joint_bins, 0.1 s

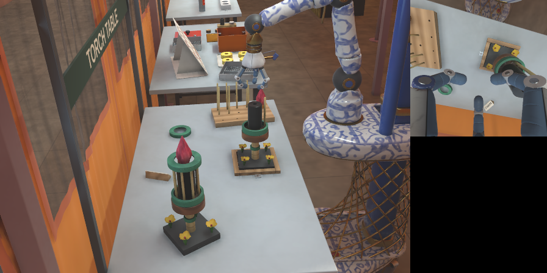R joints 9 4 13 108 -2 67 -69, 437 16 288, 2 -2 -100, 28 96 -1, 47, tips 0 -31 132, 27 16 133, -27 15 133. Torso joints 529. Base. Camera 618 1648 985, 1 -87 -49, -100 2 -6

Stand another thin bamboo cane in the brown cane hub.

135 134 124 125 128 126 104 84 128 128 128 128 128 128 128 128 128 128 128 128 128
